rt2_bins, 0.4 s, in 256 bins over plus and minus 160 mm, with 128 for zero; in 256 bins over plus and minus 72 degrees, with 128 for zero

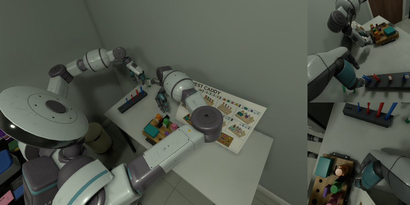R 665 -58 881, -40 -67 -63, 4 67 -74, 12, tips 22 35 153, 23 81 154, 9 54 93. L 733 233 949, 0 0 -100, -25 97 0, 23, tips 21 -28 153, 22 -88 155, 9 -54 93. Camera 221 -454 1634, 45 50 -74, 63 -76 -13

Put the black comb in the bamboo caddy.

0 118 112 112 128 129 127 228 128 128 128 128 128 128 128 128 128 128 128 128 128 128 128 206 128 128 128 128 128 128 128 128 128
